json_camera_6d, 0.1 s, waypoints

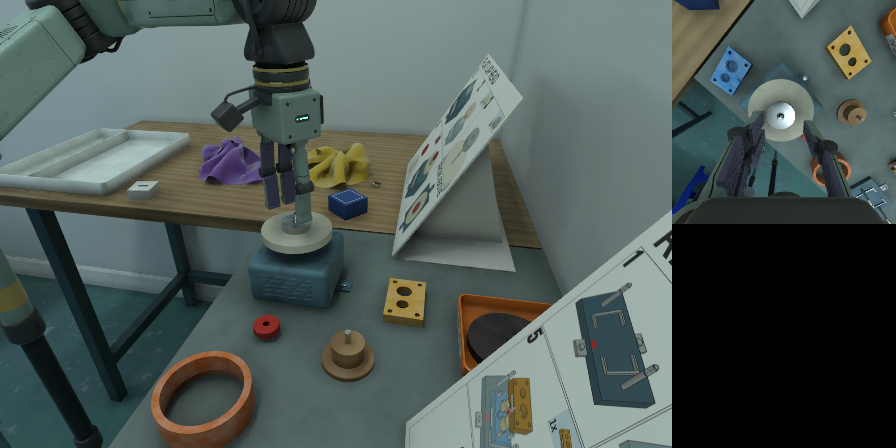R -60 -31 544, 2 87 50, 57 40 -72, 50. Base. Camera 1185, -1 -87 -50
{"arm": {"position": [-0.060, -0.031, 0.544], "rotation": [0.821, -0.296, 0.489, 0.571, 0.399, -0.717], "gripper": 0.050}, "base": [0.000, 0.000, 0.000]}

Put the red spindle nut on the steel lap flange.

{"arm": {"position": [-0.070, -0.023, 0.509], "rotation": [0.721, -0.355, 0.595, 0.692, 0.348, -0.632], "gripper": 0.050}, "base": [0.000, 0.000, 0.000]}
